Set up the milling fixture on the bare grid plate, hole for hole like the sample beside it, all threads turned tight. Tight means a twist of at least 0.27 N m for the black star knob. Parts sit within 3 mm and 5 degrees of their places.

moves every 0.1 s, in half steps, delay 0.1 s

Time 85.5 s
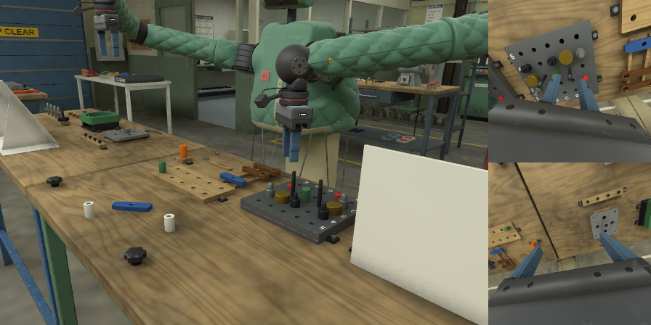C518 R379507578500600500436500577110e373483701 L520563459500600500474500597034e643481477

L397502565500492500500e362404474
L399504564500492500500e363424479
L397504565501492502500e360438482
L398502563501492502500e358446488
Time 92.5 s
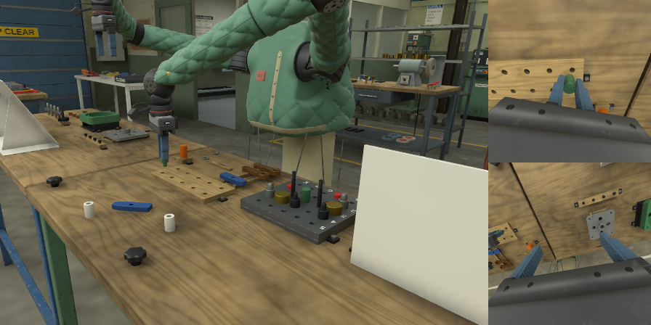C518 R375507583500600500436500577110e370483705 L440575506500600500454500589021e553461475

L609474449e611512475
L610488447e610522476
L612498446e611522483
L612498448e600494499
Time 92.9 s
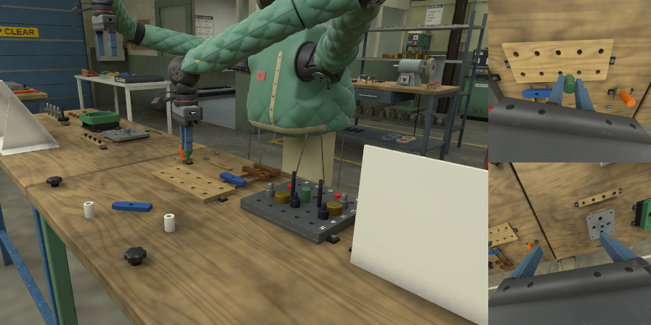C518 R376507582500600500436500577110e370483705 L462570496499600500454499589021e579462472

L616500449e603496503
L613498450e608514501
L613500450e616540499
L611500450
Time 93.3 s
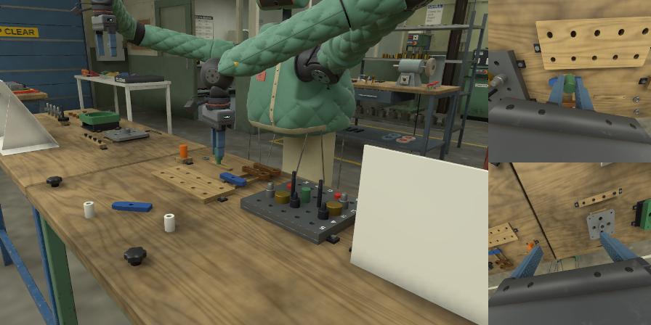C518 R376507582500600500436500577110e370483705 L485571486499600500454499589021e604465473

L612502448
L609500449
L611498450
L612498448e624598526
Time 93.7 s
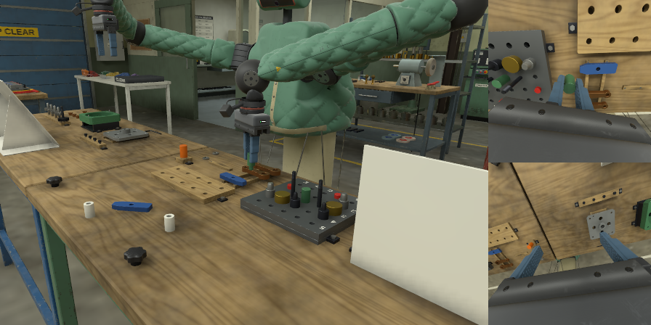C518 R376507582500600500436500577110e370483705 L508572476499600501454499589021e633479478

L606500453
L600502455
L583516463
L564532472
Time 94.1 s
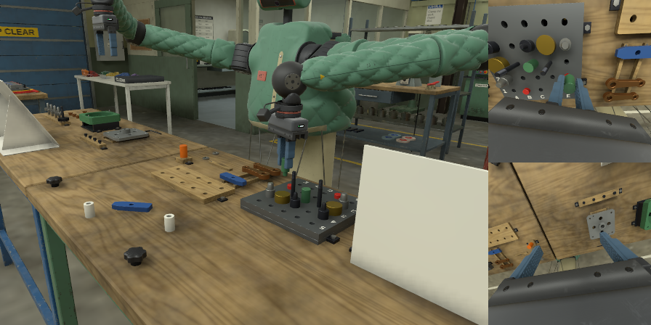C518 R376507582500600500436500577110e370483705 L529573467499600501454499589021e656507486

L538536483
L516530494
L504518501
hold
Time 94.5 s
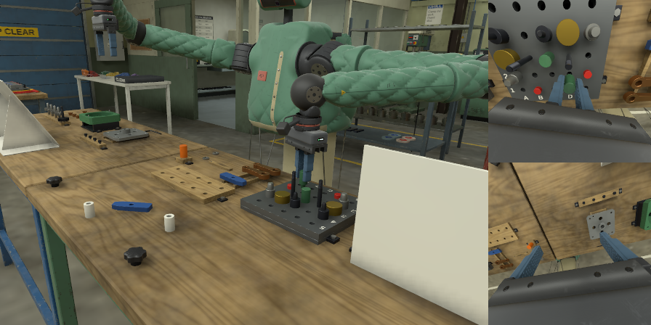C518 R376507582500600500436500577110e370483705 L536580464500600500454500589021e659514489

hold
hold
hold
hold
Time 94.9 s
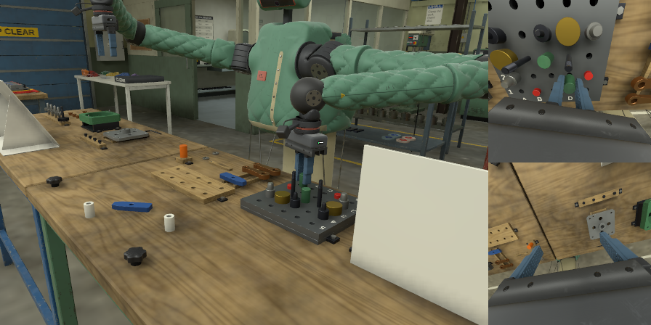C518 R376507582500600500436500577110e370483705 L536581464500600500454500589021e660515489

L501496502
hold
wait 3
L501494504
hold
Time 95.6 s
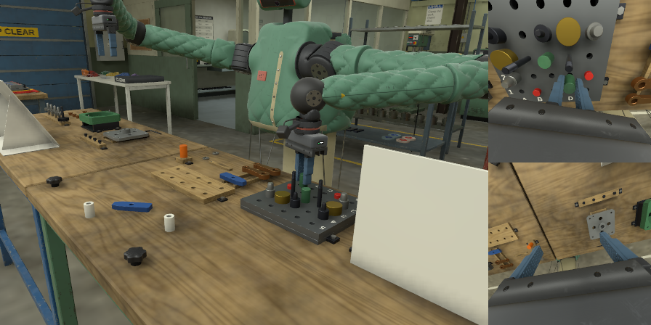C518 R376507582500600500436500577110e370483705 L536581464500600500454500589021e660515489

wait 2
L501496504
hold
L501498504
L501502504
L501506504
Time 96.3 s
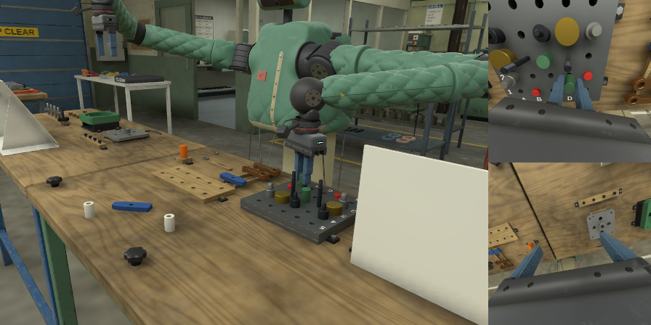C518 R376507582500600500436500577110e370483705 L535582464500600500454500589021e659514489

L501508502
L501508502
L501512504
L501510504
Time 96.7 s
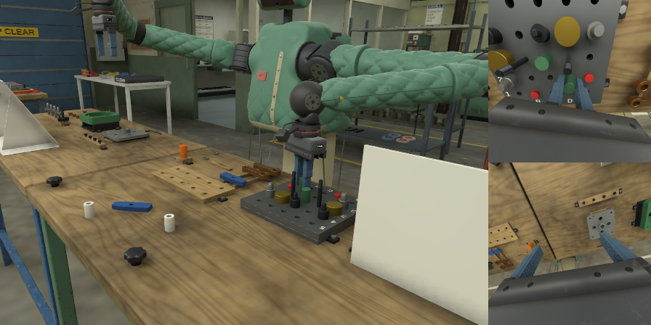C518 R376507582500600500436500577110e370483705 L536584464500600500454500589021e659513488

L501506504
hold
hold
L501496504499500502510
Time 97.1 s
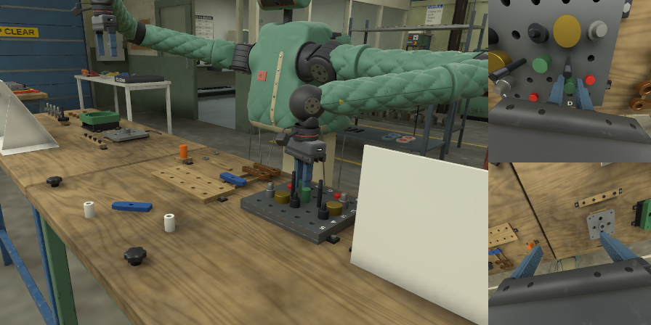C518 R376507582500600500436500577110e370483705 L535585464500600500454500589021e659513488

L501496504501500502507
hold
L501496502500500500500
L501494502
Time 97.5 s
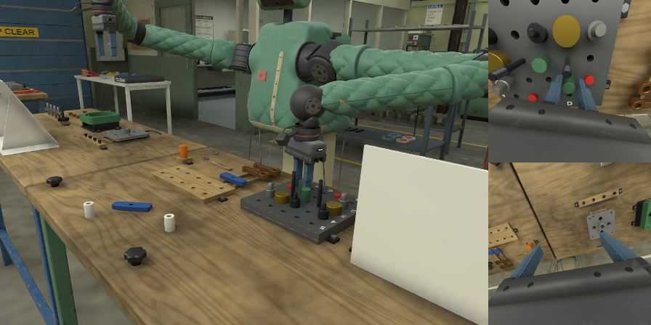C518 R376507582500600500436500577110e370483705 L535585464499600500454500589028e659514488

L501484504
L501466504
L501436502
L503412503500500500510
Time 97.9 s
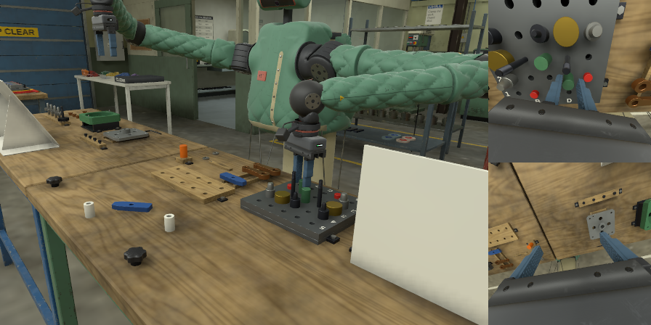C518 R376507582500600500436500577110e370483705 L535579464500600500454500589028e660515489

L498404506
L495412511
L493434511
L495456509
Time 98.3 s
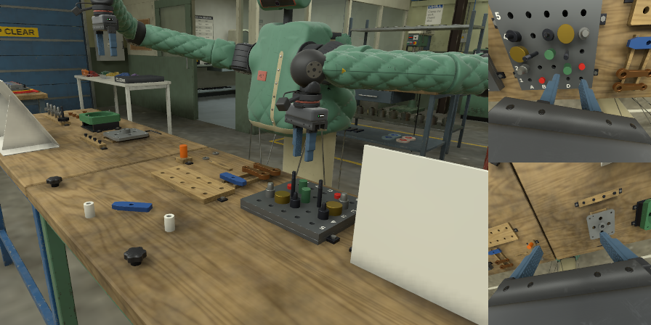C518 R376507582500600500436500577110e370483705 L534562465499600500454500589038e659513488

L498478506
hold
hold
hold
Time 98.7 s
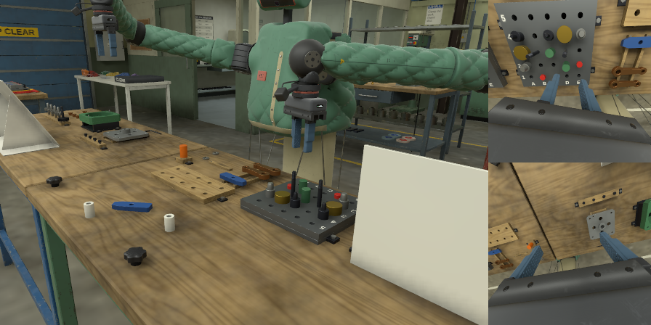C518 R376507582500600500436500577110e370483705 L534560466499600500454500589038e659511488

hold
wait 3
L503498505
L503498505500498500500
L503498505
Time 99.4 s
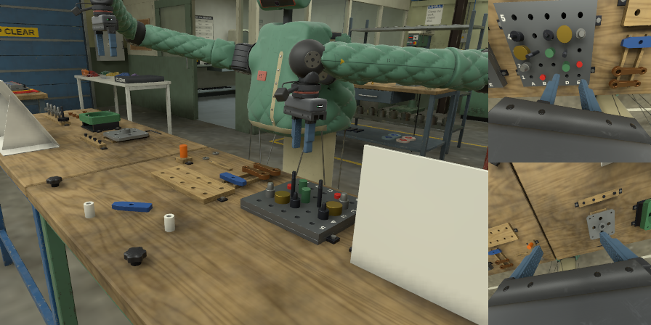C518 R376507582500600500436500577110e370483705 L534560466500600500454500589038e659512488

L503498505
L503500505502498501500
L503500505
L503500505501498502500
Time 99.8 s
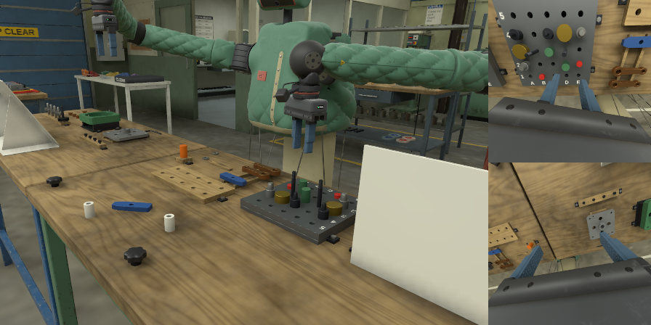C518 R376507582500600500436500577110e370483705 L534561466499600501452499588038e659513488

L502502507499496502500
L502502507501496502500
L502502507
L502502507502498501500
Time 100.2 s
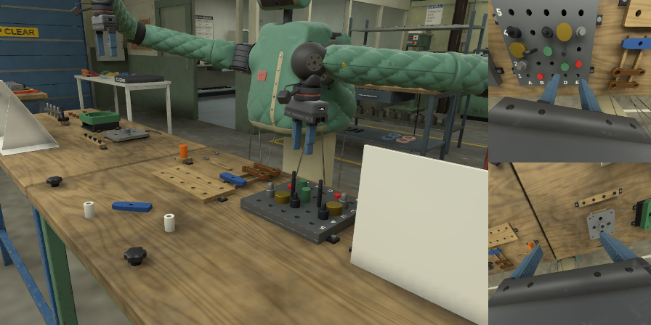C518 R376507582500600500436500577110e370483705 L534562467498600502450497587038e660515489

L500504506502496501500
L500504508502496501500
Re497502489 L500504508501496502500e493492496
L499504510501496502500e495498496
